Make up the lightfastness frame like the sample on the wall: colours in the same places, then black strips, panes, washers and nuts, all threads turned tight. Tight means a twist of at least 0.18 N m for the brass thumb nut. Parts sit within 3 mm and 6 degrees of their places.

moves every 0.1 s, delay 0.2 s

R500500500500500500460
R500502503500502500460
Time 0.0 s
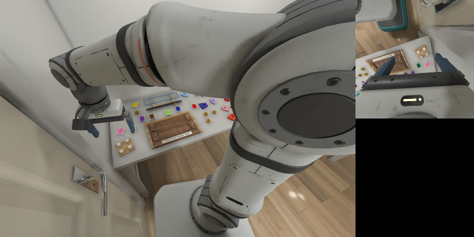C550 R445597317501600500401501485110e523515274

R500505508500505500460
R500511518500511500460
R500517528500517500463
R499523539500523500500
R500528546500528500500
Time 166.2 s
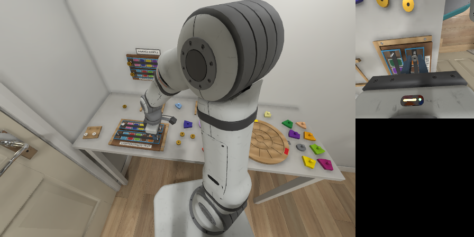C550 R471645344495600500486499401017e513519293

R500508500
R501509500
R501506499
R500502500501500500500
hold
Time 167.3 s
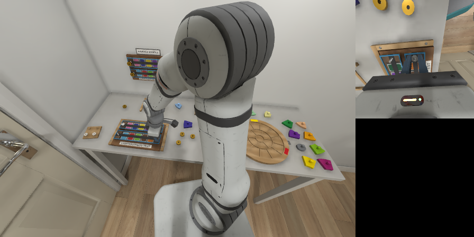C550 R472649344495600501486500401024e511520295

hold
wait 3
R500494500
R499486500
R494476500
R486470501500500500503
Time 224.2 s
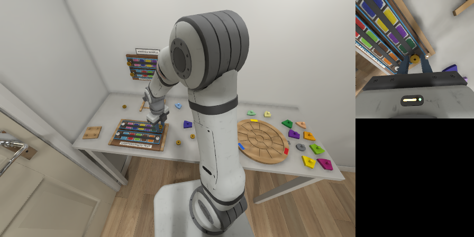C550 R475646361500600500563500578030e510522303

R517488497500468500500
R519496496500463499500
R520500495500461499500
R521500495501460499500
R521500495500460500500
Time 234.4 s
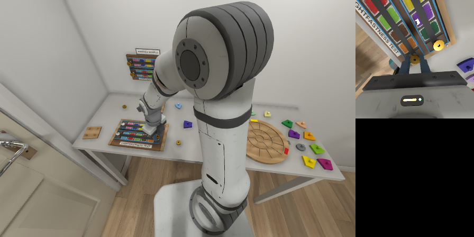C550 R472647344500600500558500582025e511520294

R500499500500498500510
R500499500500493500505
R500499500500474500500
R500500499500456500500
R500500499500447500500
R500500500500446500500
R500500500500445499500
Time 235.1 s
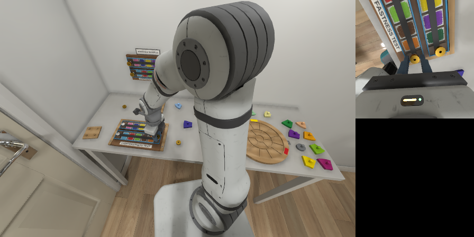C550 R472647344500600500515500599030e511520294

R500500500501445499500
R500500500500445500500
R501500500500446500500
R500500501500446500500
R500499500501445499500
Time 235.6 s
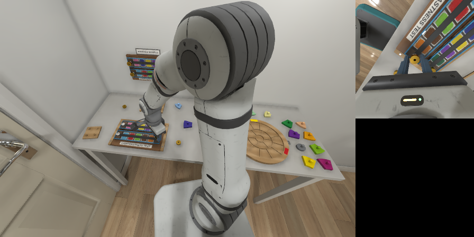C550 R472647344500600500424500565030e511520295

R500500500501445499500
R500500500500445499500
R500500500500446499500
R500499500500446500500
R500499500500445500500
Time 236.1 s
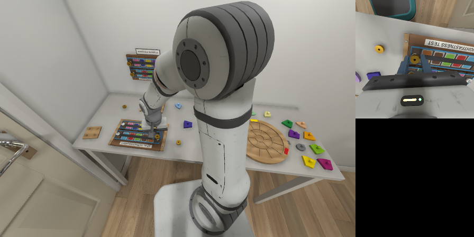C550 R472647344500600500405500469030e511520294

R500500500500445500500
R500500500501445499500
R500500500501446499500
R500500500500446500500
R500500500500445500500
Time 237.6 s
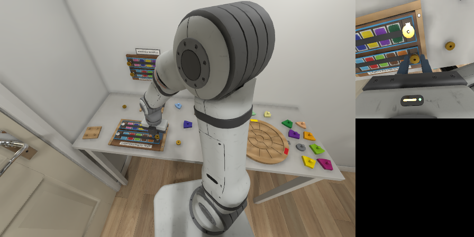C550 R472647344500600500597500476025e511520294

R500499500500556500500
R500499500500557501500
R500499500499557501490
R500500500499557501500
R500500500500557501500
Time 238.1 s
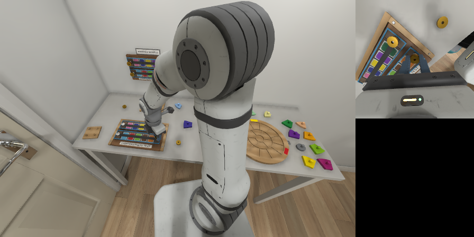C550 R472647344500600500544500410023e511520294

R500500500500557500500
R500500500499557501500
R500499500500558501500
R500499500500558501500
R500500500499557501500
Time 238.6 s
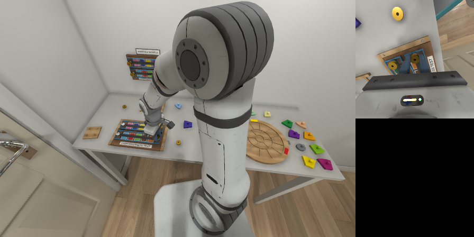C550 R472647344500600500443500418023e511520294

R500500500499557501500
R500500500500557501500
R500500500500557501500
R500499500500557501500
R500499500500557501500
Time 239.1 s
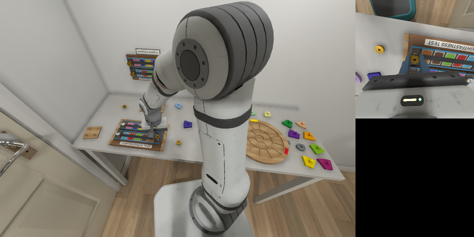C550 R472647344501600500401501511023e511520295

R500500500500557501500
R500500500500558502500
R500500500500558502500
R500500500500557501500
R500500500500557500500
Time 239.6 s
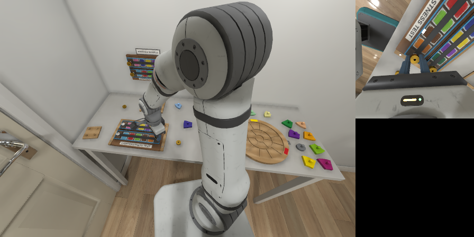C550 R472647344500600500462500592023e511520295

R500500500500557501500
R500500500500553501500
R500499500500533500500
R500499500500512500500
hold
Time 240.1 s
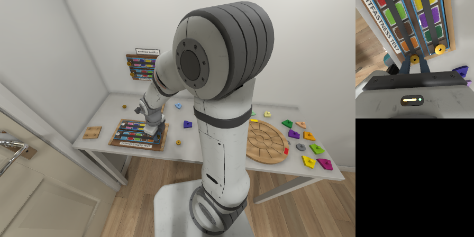C550 R472647344500600500557500582023e511520295

hold
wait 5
R500499500500498500510
R500499500500492500507
R500499500500473500500
R500499500500453500500
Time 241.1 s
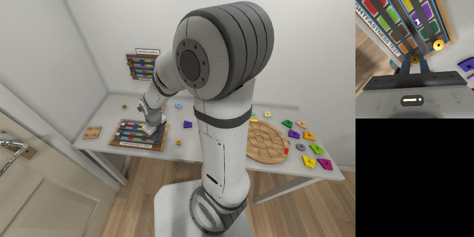C550 R472647344500600500556500583023e511520294

R500499500500443500500
R500499500501441499500
R500499500501440499500
R500500500500441499500
R500500500500441499500
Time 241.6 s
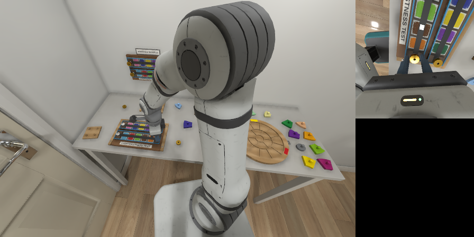C550 R472647344500600501461500592030e511520294

R500500500500441500500
R500499500500441500500
R501500500500441499500
R500500500500441499500
R500500500500441500500
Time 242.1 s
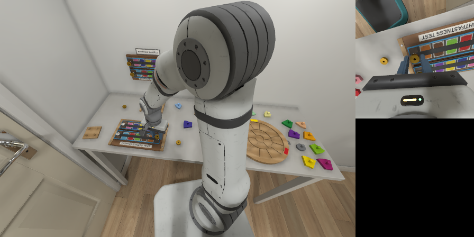C550 R472647344500600500400500507030e511520294

R500500500501441500500
R500500500501441500500
R500499500500441499500
R500500500500441499500
R500500500501441499500
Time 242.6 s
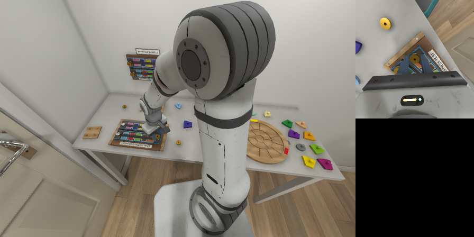C550 R472647344500600500449500414030e511520294

R500500499501441500500
R500499500500441500500
R500500500500441499500
R500500500501441499500
R500500500501441500500
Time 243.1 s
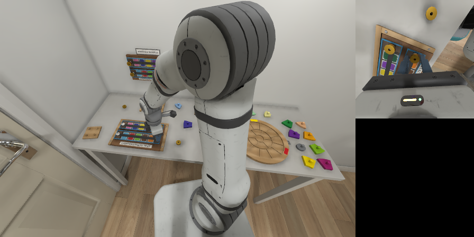C550 R472647344500600500553500415030e511520294

R500499500500441500500
R500500500500443499500
R500500500500456499500
R500500500500471500486
R500500500500486500500
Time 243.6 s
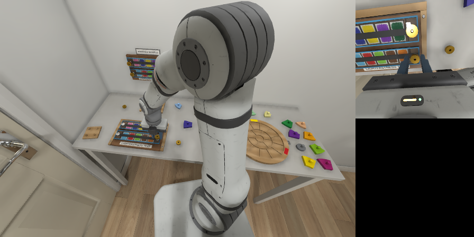C550 R472647344500600500600500500030e511520295

R500500500500501500500
R500499500500525501500
R500499500500546501500
R500500500500555500500
R500500500500556500500
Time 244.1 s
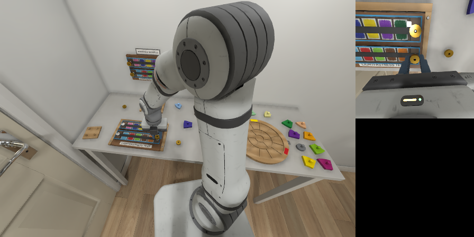C550 R472647344500600500598500478025e511520294

R500500500500556501500
R500500500500556501500
R500500500500557501500
R500500500500557501500
R500500500500557501500
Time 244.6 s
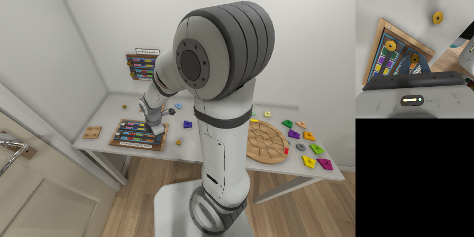C550 R472647344500600500529500404025e511520294

R500500500499556501500
R500500500499556501500
R500500500499557500500
R500499501500557500500
R500499501500556501500
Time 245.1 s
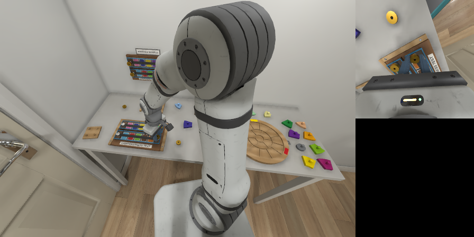C550 R472647344500600500431500427025e511520294

R500500500500556501500
R500500500499557501500
R500500500499557501500
R500500500500557501500
R500500500500556500500
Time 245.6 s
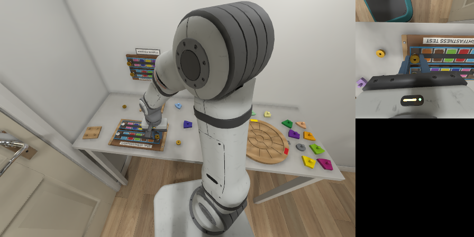C550 R472647344500600500403500524025e511520295

R500500500500556501500
R500500500500557501500
R500500500500557501500
R500500500500556501500
R500500500499556501500
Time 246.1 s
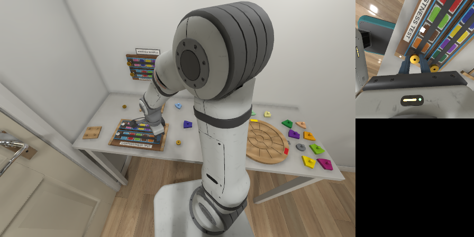C550 R472647344500600500473500596025e511520294

R500500499499557501500
R500500499500553500500
R500499499500533500500
R500499499500512500500
hold
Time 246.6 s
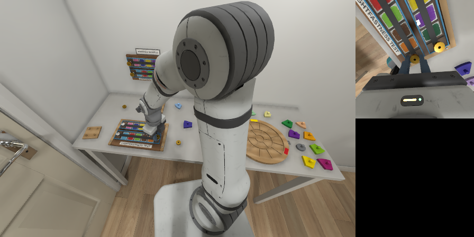C550 R472647344500600500559500581025e511520294

hold
R500499500500498500510
R500499500500492500505
R500499500500474500500
R500500500500456499500
R500500500500447499500
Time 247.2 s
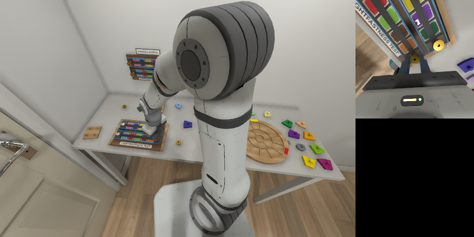C550 R472647344500600500552500585030e511520294

R500500500500445500500
R501500500500445500500
R501500500501446499500
R500500500501446499500
R499500500500445500500
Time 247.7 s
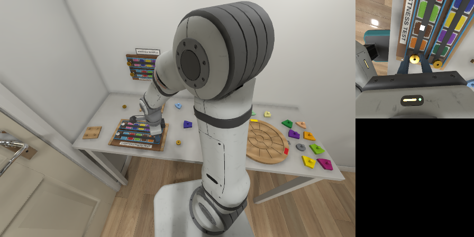C550 R472647344500600500458500591030e511520294

R500500500500445500500
R500500500500445499500
R500499500500445499500
R500500500500446500500
R500500500500446500500
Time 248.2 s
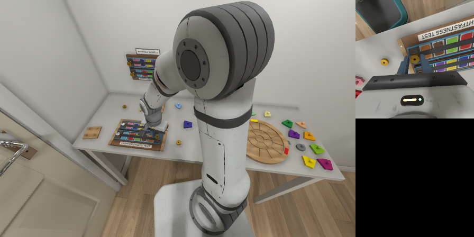C550 R472647344500600500401500512030e511520295

R500500500501445499500
R500500500501445499500
R500500500500445500500
R500500500500446500500
R500500500500446499500
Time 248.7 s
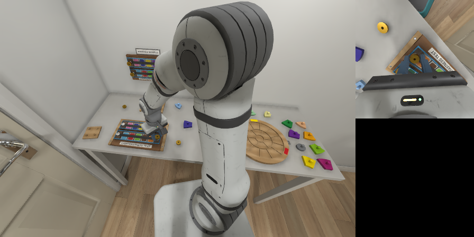C550 R472647344500600500438500422030e511520295

R500500500501445499500
R500499500501445500500
R501499500500445500500
R500500500500446499500
R500500500501446499500
